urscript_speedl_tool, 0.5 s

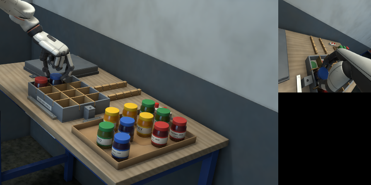R -287 599 1576, 3 100 0, 100 -3 -9, 43, tips 21 33 176, 34 97 178, 9 98 178, -14 61 79, -31 59 72. Base. Camera 690, 4 38 93, 99 -12 0

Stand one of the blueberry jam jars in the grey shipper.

speedl(in_tool([0.000, -0.001, 0.006, 0.00, 0.00, 0.00]), a=5)
rq_move(202)
set_thumb([0.000, 0.000, 0.000])
set_index([0.000, 0.000, 0.000])
set_middle([0.000, 0.000, 0.000])
set_ring([0.000, 0.000, 0.000])
set_little([0.000, 0.000, 0.000])
set_base([0.000, 0.000, 0.000])
